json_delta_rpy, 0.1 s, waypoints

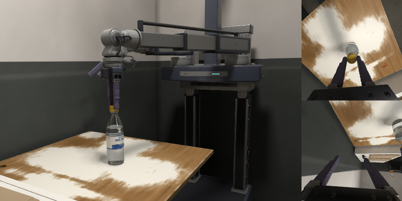R 632 -368 1081, 78 -26 -57, 32 95 0, 80. L 838 -102 979, 0 -1 -100, 46 89 -1, 31. Camera 1571 468 1129, -86 -49 -14, -49 87 -2

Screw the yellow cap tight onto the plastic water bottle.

{"right": {"position": {"x": 0.5, "y": 0.4, "z": 0.0}, "rotation": {"roll": 0.1, "pitch": 0.3, "yaw": 0.0}}, "left": {"position": {"x": 0.3, "y": 1.3, "z": -0.7}, "rotation": {"roll": 0.7, "pitch": 0.0, "yaw": -26.4}, "grip": 0.31}}
